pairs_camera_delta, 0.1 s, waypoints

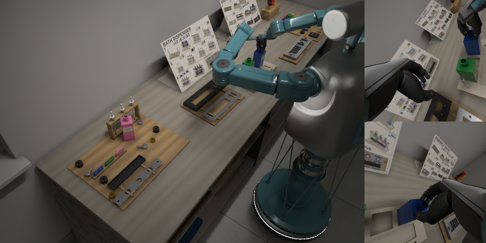R 464 -429 1804, -2 68 74, -13 -73 67, 32, tips 15 24 124, 24 70 125, 7 70 125. L 269 -358 1631, -1 70 72, 31 68 -66, 32, tips 15 -24 124, 24 -71 125, 7 -70 125. Base. Camera 1139, 1 -70 -72

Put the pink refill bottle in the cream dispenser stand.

R: position x=+6 y=-28 z=-25 rotation rx=+0.0 ry=-0.4 rz=+0.4 grip=+1 thumb thumb_x=+0 thumb_y=+0 thumb_z=+0 index index_x=+0 index_y=+0 index_z=+0 middle middle_x=+0 middle_y=+0 middle_z=+0 | L: position x=+0 y=-1 z=-1 rotation rx=-0.1 ry=-0.1 rz=-0.1 grip=-1 thumb thumb_x=+0 thumb_y=+0 thumb_z=+0 index index_x=+0 index_y=+0 index_z=+0 middle middle_x=+0 middle_y=+0 middle_z=+0 | base forward=+0 left=+0 turn_left=+0.0
